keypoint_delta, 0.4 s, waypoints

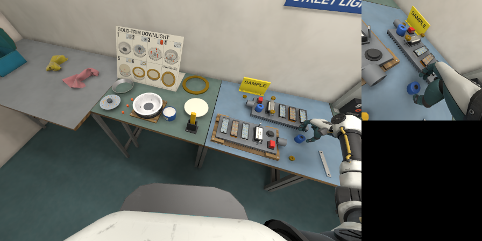R 621 649 366, 0 100 0, 4 0 100, 51, tips 15 14 124, 23 80 125, 6 80 125, -10 41 66, -21 39 59. Base. Camera 709, 0 82 57, 100 0 0

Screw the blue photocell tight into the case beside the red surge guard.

R501532500499501496499501505t500500500i500500500m500500500r500500500 B500500500
